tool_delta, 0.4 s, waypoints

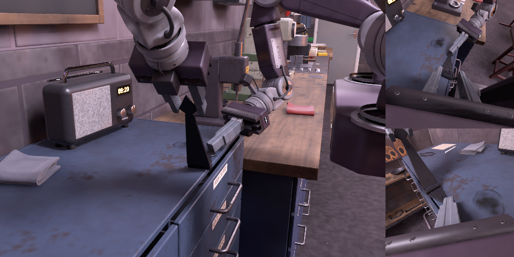R 50 281 802, -68 40 -62, -67 0 74, 0. L -6 146 629, 21 69 69, 96 0 -29, 36. Camera 300, 0 29 96, 100 -1 0

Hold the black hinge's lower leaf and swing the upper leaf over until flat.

R497499502500499500500 L404500504500498500497
